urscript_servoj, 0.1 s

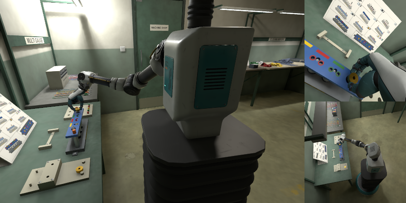R joints 30 46 64 56 -68 -29, 519 -565 134, 0 0 -100, 99 14 0, 20, tips 15 28 124, 24 63 125, 6 64 125, -10 43 55, -22 42 51. Torso joints 459. Base. Camera 198 423 555, -16 -91 -38, -98 18 0
servoj([0.5275, 0.7992, 1.1166, 0.9765, -1.1851, -0.5007])
rq_move(201)
set_thumb([0.015, 0.028, 0.124])
set_index([0.024, 0.063, 0.125])
set_middle([0.006, 0.064, 0.125])
set_ring([-0.010, 0.043, 0.055])
set_little([-0.022, 0.042, 0.051])
set_torso([0.459])
set_base([0.000, 0.000, 0.0000])

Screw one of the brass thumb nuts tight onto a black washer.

servoj([0.4080, 0.7715, 1.2819, 0.6958, -1.1187, 0.0277])
rq_move(240)
set_thumb([0.016, 0.048, 0.117])
set_index([0.022, 0.054, 0.122])
set_middle([0.006, 0.051, 0.120])
set_ring([-0.011, 0.044, 0.055])
set_little([-0.021, 0.042, 0.051])
set_base([0.000, 0.000, -0.0001])
